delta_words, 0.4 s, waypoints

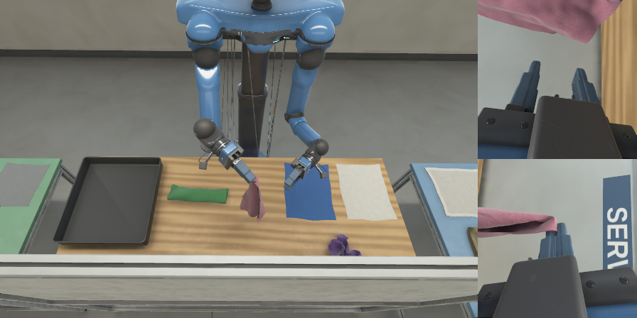R 43 740 401, 68 27 -68, 19 -96 -19, 2. L 212 961 489, -66 17 -73, 12 98 12, 45. Base. Camera 1278, 1 84 54, 100 -1 0

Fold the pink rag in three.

R right 2 tipaway 0 close 2 L left 1 down 1 away 1 tipaway 2 ccw 1 tipleft 1 B500500500
